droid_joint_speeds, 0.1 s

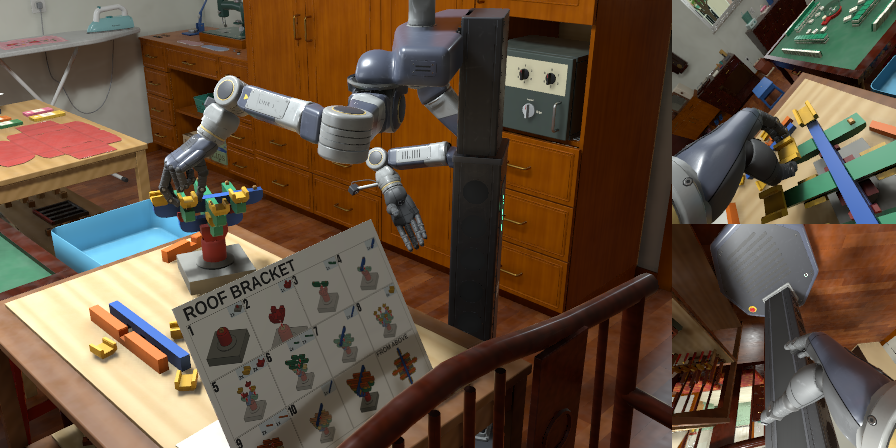R joints -3 -34 9 112 39 -115 77, 85 -81 763, -42 90 -13, -31 -27 -91, 96, tips 15 -12 123, 21 106 124, 4 106 125, -13 107 122, -28 104 102. L joints 90 96 -82 111 65 -77 65, 434 441 1029, 3 0 -100, -76 -65 -2, 31, tips 14 -22 124, 24 -68 126, 6 -69 125, -10 -42 56, -22 -42 51. Torso joints 560. Base. Camera -324 1762 1606, 28 -87 -40, -95 -30 -3

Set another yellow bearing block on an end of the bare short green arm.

[0.00, 0.00, 0.00, 0.00, 0.00, 0.00, 0.00, 0.00, 0.000, 0.000, 0.000, 0.000, 0.000, 0.000, 0.000, 0.000, 0.000, 0.000, 0.000, 0.000, 0.000, 0.000, 0.000, -0.01, -0.04, -0.04, 0.02, -0.06, 0.01, 0.03, 0.83, 0.000, 0.000, 0.000, 0.000, 0.000, 0.000, 0.000, 0.000, 0.000, 0.000, 0.000, 0.000, 0.000, 0.000, 0.000, 0.000, 0.000, 0.000, 0.00]
